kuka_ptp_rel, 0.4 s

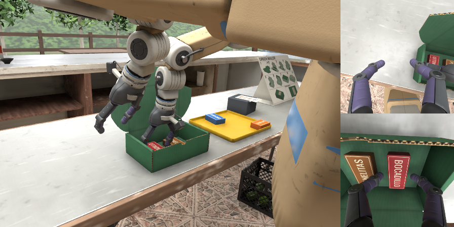R joints 93 -2 -117 62 -64 1 82, 499 -114 832, 21 -5 -98, 26 97 0, 62, tips 0 -40 146, 0 39 146. L joints 99 1 -97 84 -77 -23 -99, 511 53 954, 53 -3 -85, -1 -100 3, 58, tips 0 37 146, 0 -37 147. Torso joints 496. Base. Camera 62 430 1183, 55 -77 -32, -80 -60 4

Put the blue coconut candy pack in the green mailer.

R: PTP_REL {A1 6.73, A2 4.12, A3 3.86, A4 5.80, A5 -6.05, A6 2.93, A7 -0.07}
R: GRIP(72.5)
L: PTP_REL {A1 0.00, A2 -0.02, A3 -0.01, A4 -0.06, A5 0.02, A6 0.01, A7 -0.04}
L: GRIP(57.7)
